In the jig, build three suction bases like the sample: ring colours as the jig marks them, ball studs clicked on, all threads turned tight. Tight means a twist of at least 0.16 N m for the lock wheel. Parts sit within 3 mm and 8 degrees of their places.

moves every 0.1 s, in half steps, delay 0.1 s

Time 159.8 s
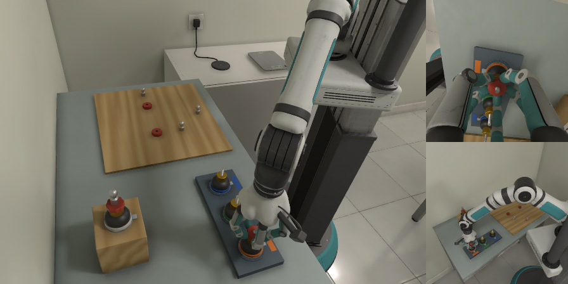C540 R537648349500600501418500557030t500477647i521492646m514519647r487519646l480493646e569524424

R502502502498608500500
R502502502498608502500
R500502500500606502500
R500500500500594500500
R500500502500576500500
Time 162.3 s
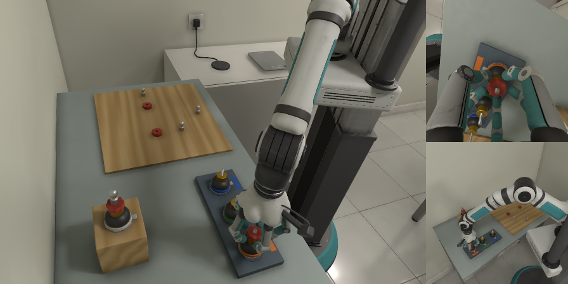C540 R537648349500600500400500499044t500470647i527491646m518524646r483524647l472491646e569524424

R500498502500396500500
R502498502500394498500
R502496502500394498500
R500498502500396500500
R500498502500396500500
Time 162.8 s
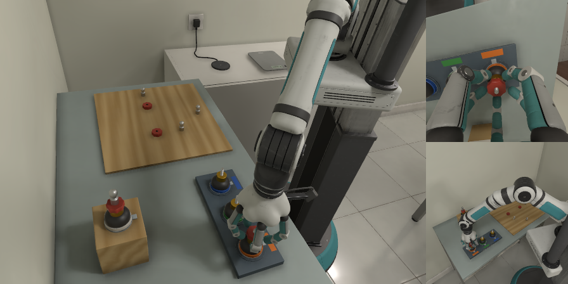C540 R537648349500600500444500417044t500470647i527491646m518524646r483524647l472491646e569524424

R502498502500396500500
R502496502498396500500
R502498502498396500500
R500498502500396500500
R502498502500396500500
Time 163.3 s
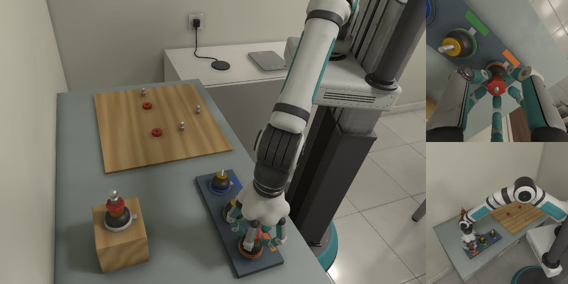C540 R537648349500600500537500407044t500470647i527491646m518524646r483524647l472491646e569524424

R502496502500396500500
R502496502500396502500
R500498502500396502500
R502498502500396500500
R502498502500396500500
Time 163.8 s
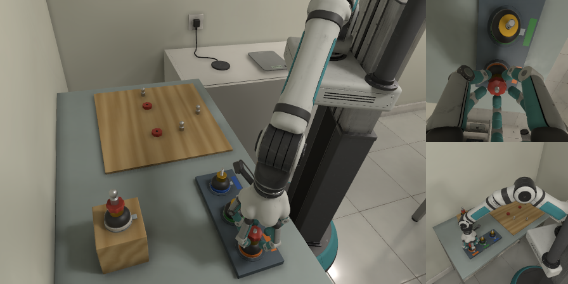C540 R537648349500600500597500478044t500470647i527491646m518524646r483524647l472491646e569524424

R500498502500394500500
R500498502500394500500
R502496502500396500500
R502496504500412500500
R502498504500432500500
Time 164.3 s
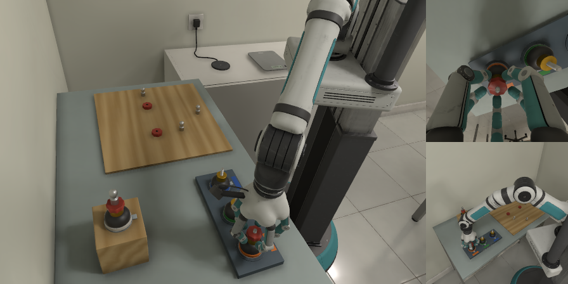C540 R537648349500600501576500565044t500470647i527491646m518524646r483524647l472491646e569523424

R500498502500454500500
R500498502498472500500
R502498502498486500500
R502498502500496500500
hold
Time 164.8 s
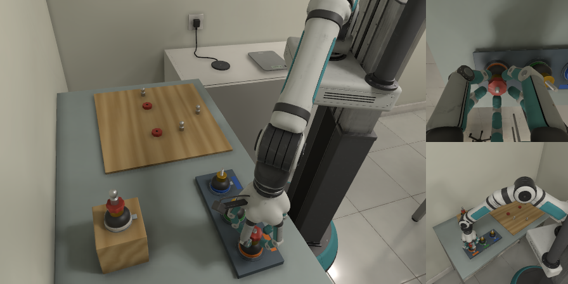C540 R537648349500600500558500582044t500470647i527491646m518524646r483524647l472491646e569523424

hold
R500498502500502500500t500503500i499501501m499499501r502498500l501500501
R500498502500506500500t500506500i496502501m497497501r503496500l504501501
R502498502500508500500i496502500r503496500
R502498502500510500500t500506500i494502500m496495500r503495500l505502500
R502496502500520500500t500506500i494502500m496495500r503495500l506502500
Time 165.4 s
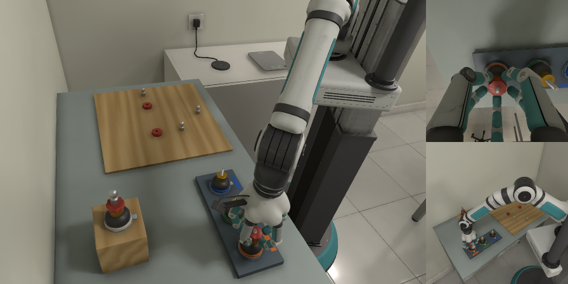C540 R537648349500600500561500579035t500476647i524492647m516522647r485521647l475492647e569524424

R502498502500536500500t500506500i499500500m496495500r503495500l506502500
R502500502498564500500t500502499i497501499m498497499r501498499l502500499
R502502502500592500500t500505497i492503496m495493495r504494496l506502496
R500502504500604500500t500509494i486505493m491489492r507490493l511503493
R502502502500606500500t500512494i484506492m489487492r509488493l514505493
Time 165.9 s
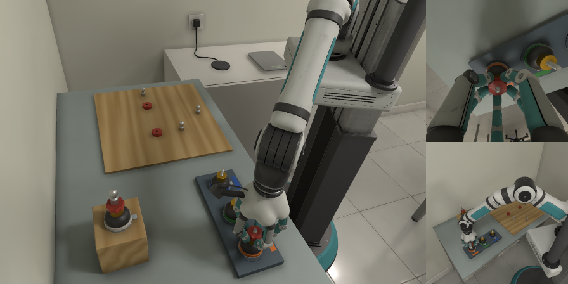C540 R537648349500600500594500534030t500478647i523492647m515520647r487518647l478493647e569524424

R502502502500608500500r508488493
R502500502500608500500
R502500502500608500500
R502500502500608500500
R502500502500608500500
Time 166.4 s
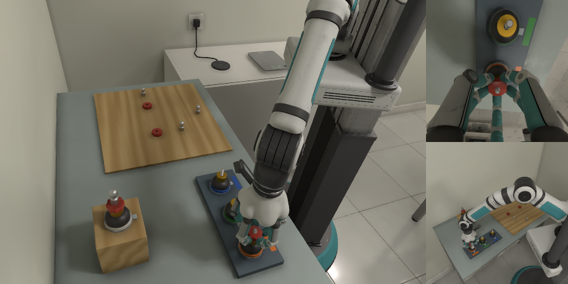C540 R536648349500600500580500440029t500478647i522493647m514519647r487518646l479493646e569524424

R502500502500608500500
R502500500500606500500
R502500500500606500500
R502500500500608500500
R502502500500608500500
